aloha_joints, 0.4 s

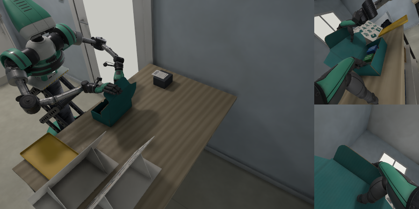R joints 68 34 -74 97 -31 -58 92, 682 -69 1043, 87 2 -50, 50 3 87, 74, tips 15 3 125, 21 92 125, 4 92 126, -12 92 122, -28 94 108. L joints 41 53 -42 100 95 -44 -42, 526 135 885, 17 -31 -93, -46 82 -36, 96, tips 15 12 123, 21 -106 124, 4 -109 125, -13 -107 122, -28 -105 102. Torso joints 250. Base. Camera 1356 -885 1931, -32 65 -69, 90 43 -1
[0.721, 0.933, -0.741, 1.753, 1.666, -0.777, -0.734, 1.00, 0.015, 0.012, 0.123, 0.021, -0.106, 0.124, 0.004, -0.109, 0.125, -0.013, -0.107, 0.122, -0.028, -0.105, 0.102, 1.190, 0.593, -1.298, 1.697, -0.533, -1.009, 1.598, 0.77, 0.015, 0.003, 0.125, 0.021, 0.092, 0.125, 0.004, 0.092, 0.126, -0.012, 0.092, 0.122, -0.028, 0.094, 0.108, 0.250, 0.000, 0.000, 0.000]

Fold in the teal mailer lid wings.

[0.733, 0.924, -0.753, 1.739, 1.654, -0.793, -0.724, 1.00, 0.015, 0.012, 0.123, 0.021, -0.106, 0.124, 0.005, -0.103, 0.127, -0.013, -0.107, 0.122, -0.028, -0.104, 0.103, 1.135, 0.578, -1.310, 1.663, -0.683, -1.012, 1.709, 0.89, 0.015, -0.004, 0.125, 0.021, 0.098, 0.125, 0.004, 0.098, 0.126, -0.012, 0.098, 0.122, -0.027, 0.098, 0.105, 0.249, 0.000, 0.000, 0.000]
